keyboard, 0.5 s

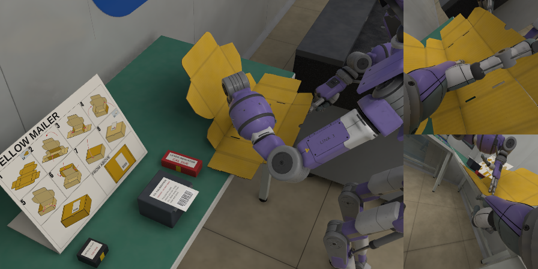R 430 1052 1219, -19 98 -9, -87 -21 -45, 0, tips 26 84 87, 29 141 99, 5 40 64, -10 38 58. L 126 999 1058, -10 95 -31, -35 -32 -88, 96, tips 122 -1 31, 30 -145 96, 4 -160 93, -15 -145 98. Base. Camera 1821, 0 69 72, 100 1 0

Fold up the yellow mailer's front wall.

R> a56 r67 w27 i9 q10 l14 index -7 6 -9 ring 1 1 2 L> index -2 -3 -4 middle 1 0 0 ring -1 -7 -9
